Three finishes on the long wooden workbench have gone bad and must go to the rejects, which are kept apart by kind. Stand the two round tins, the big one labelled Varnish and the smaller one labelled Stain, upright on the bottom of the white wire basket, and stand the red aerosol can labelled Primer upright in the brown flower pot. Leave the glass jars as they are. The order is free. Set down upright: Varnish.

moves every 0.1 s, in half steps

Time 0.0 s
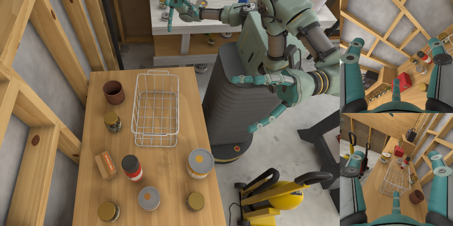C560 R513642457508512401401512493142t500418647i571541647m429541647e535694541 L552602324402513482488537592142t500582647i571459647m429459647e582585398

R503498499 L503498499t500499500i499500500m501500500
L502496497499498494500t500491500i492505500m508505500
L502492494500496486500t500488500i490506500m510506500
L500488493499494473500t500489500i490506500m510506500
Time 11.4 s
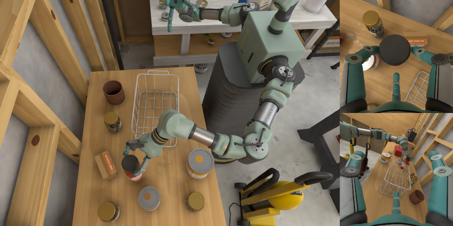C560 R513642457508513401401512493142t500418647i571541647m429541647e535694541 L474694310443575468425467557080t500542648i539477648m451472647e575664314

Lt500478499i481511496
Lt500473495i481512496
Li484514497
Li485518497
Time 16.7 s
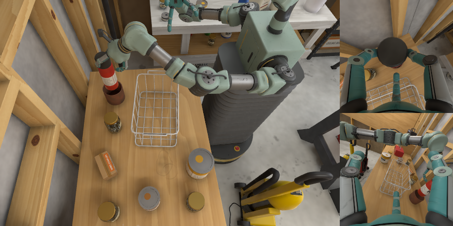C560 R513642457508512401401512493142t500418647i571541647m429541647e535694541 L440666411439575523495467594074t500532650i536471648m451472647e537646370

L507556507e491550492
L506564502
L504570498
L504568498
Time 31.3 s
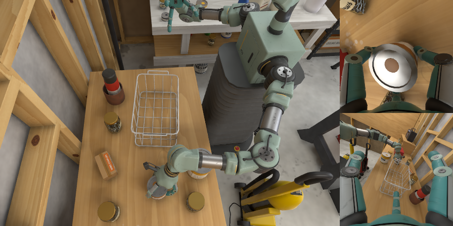C560 R513642456508513401401512493142t500418647i571541647m429541647e535694541 L495725291465589472474519595081t500550646i539477646m457475646e587670308

L501410513
L500392529
L499386548500502500500
L496390563
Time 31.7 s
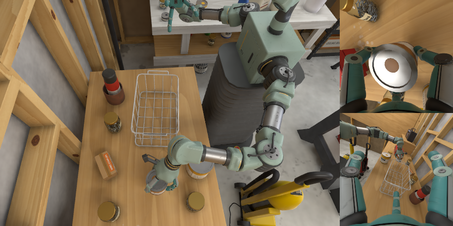C560 R513642456508513401401512493142t500418647i571541647m429541647e535694541 L494708295464589473475519595081t500550646i539477646m457475646e586663308

L495396571500502500500
L494400576500502500500
L493402578
L493404580500502500500
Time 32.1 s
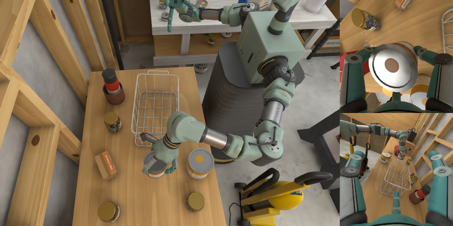C560 R513642456508513401401512493142t500418647i571541647m429541647e535694541 L493691308464589473476519595081t500550646i539477646m457475646e582654311

L493408585500502500500i461524483m543525482
L494416590500502500500
L491422598500502500500
L491436605500502500500
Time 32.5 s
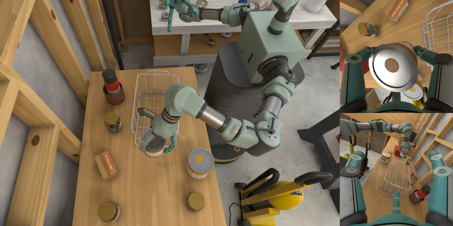C560 R513642456508513401401512493142t500418647i571541647m429541647e535694541 L491677321463589473477519595081t500550646i539477646m457475646e576645317

L489448611500504500500
L491466615
L490480617
L492498611500502500500
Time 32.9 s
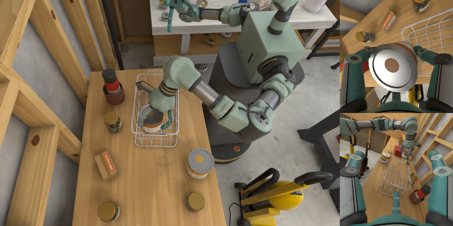C560 R513642457508513401401512493142t500418647i571541647m429541647e535694541 L488669344463589474479519596081t500550646i539477646m457475646e568638325

L492512601
L495526579
L497536554502502501500
L501540527
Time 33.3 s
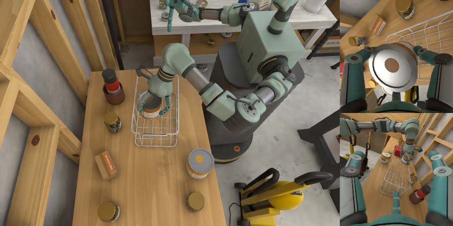C560 R513642457508512401401512493142t500418647i571541647m429541647e535694541 L486674360463589474480519596081t500550646i539477646m457475646e561638331

L502536511
L503522502
hold
L503498502
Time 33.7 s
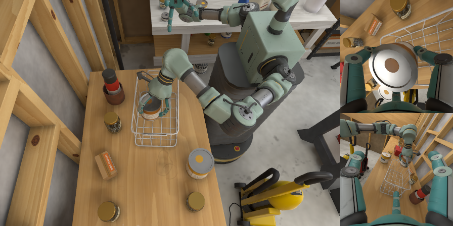C560 R513642457508513401401512493142t500418647i571541647m429541647e535694541 L486680361462589475480519596081t500550646i539477646m457475646e560642330

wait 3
L504494501
hold
L506494499
hold
hold
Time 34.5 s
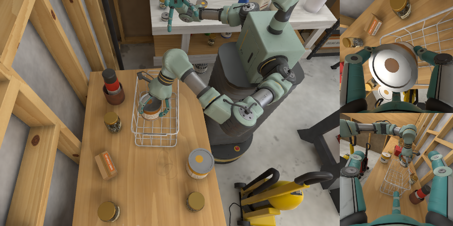C560 R513642457508512401401512493142t500418647i571541647m429541647e535694541 L486680361462589475480519596081t500550646i539477646m457475646e560642330

hold
L502516501504500498500
L499540502508500496500
L499570502508500496500
L500586500e490568490
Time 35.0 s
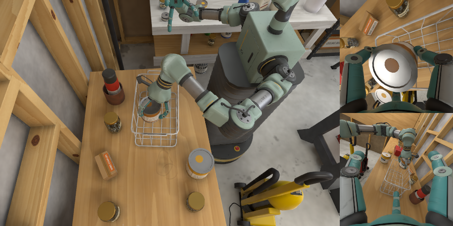C560 R513642457508512401401512493142t500418647i571541647m429541647e535694541 L486687361464591478480516597081t500550646i539477646m457475646e560647329

L503598502503500499500e488576492
L503602502e493570493
L503598502e496562495
L504594501e498558496
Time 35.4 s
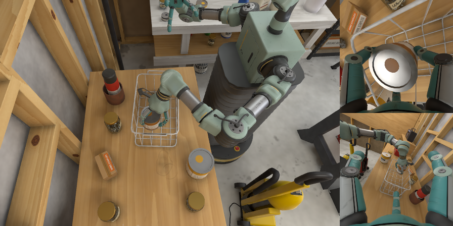C560 R513642457508513401401512493142t500418647i571541647m429541647e535694541 L486704361465591479480515597081t500550646i539477646m457475646e559659327

L504580501500500500500e494554501
L504566501
L503548502
L503536502
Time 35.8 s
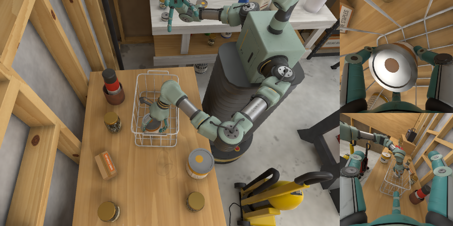C560 R513642457508512401401512493142t500418647i571541647m429541647e535694541 L486721361465591479480515597081t500550646i539477646m457475646e559668326

L503524502
L503520502
L504510501
hold
